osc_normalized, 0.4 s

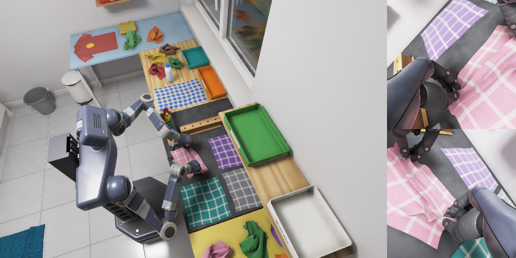R 455 -81 42, 1 1 -100, 89 46 1, 0, tips 21 42 122, 23 54 126, 5 47 123, -10 43 56, -22 42 51. L 465 89 41, 1 0 -100, -99 14 -1, 0, tips 16 -41 124, 25 -54 126, 7 -54 125, -10 -43 56, -22 -42 51. Base. Camera 361 -652 1338, 12 56 -82, 95 -29 -6

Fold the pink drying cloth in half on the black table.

[-0.018, -0.006, -0.108, 0.000, 0.000, 0.000, 1.00, 0.000, 0.000, 0.000, 0.000, 0.000, 0.000, 0.000, 0.000, 0.000, 0.000, 0.000, 0.000, 0.000, 0.000, 0.000, 0.014, 0.005, -0.109, 0.000, 0.000, 0.000, 1.00, 0.000, 0.000, 0.000, 0.000, 0.000, 0.000, 0.000, 0.000, 0.000, 0.000, 0.000, 0.000, 0.000, 0.000, 0.000, 0.000, 0.000, 0.000]
